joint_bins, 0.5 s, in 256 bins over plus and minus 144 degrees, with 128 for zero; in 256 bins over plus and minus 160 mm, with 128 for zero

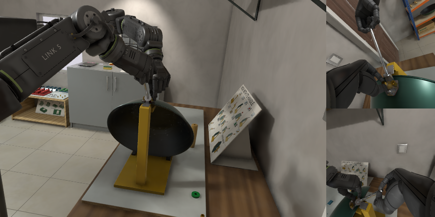R joints 73 39 -55 116 62 -67 88, 524 -15 403, 0 72 -70, 100 -1 -1, 0, tips 15 29 90, 16 46 92, 5 37 57, -8 35 51, -18 34 46. L joints 113 44 -112 102 109 -44 -6, 535 100 316, 1 0 -100, -53 85 -1, 0, tips 12 -31 104, 13 -49 106, 5 -38 53, -9 -35 47, -18 -35 43. Torso joints 785. Base. Camera 661 -631 538, -12 94 -33, 99 15 8

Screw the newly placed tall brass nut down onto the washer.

128 128 128 128 128 128 128 1 129 129 128 128 128 128 128 128 128 128 128 128 128 128 128 136 125 119 134 112 131 163 13 126 137 130 126 118 131 128 128 128 128 128 128 128 128 128 128 128 128 128
